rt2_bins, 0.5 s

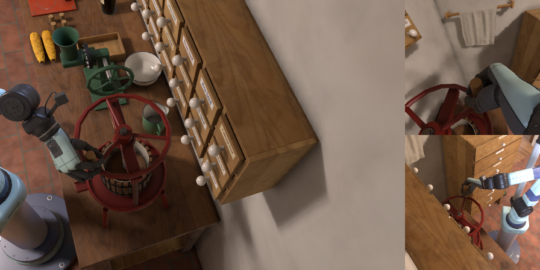R 149 -422 1243, 41 -58 -70, -81 -58 0, 6, tips 15 32 125, 21 46 122, 4 59 125, -13 67 121, -20 41 98. Camera -140 -696 2175, 46 6 -88, 41 -90 15

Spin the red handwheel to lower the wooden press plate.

0 190 199 128 128 127 190 242 129 129 128 127 132 128 128 130 128 128 128 128 128 128 128
